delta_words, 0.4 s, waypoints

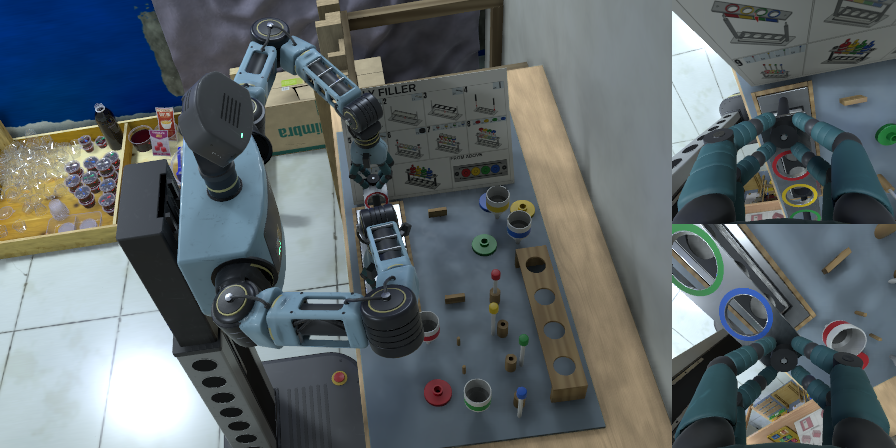R -87 1445 943, -1 100 0, 80 0 -59, 15, tips 18 -16 131, 19 16 131, -19 16 131, -19 -16 131. L -111 1446 1252, 0 100 0, 99 0 -14, 16, tips 19 16 131, 19 -17 131, -19 -16 131, -19 16 131. Base. Camera 1601, -11 79 61, 99 14 0

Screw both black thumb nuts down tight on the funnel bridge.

R right 1 ccw 62 close 1t500501500i500500500m500500500r500500500 L right 0 ccw 62 open 1t500500500i500501500m500501500r500500500 B500500500
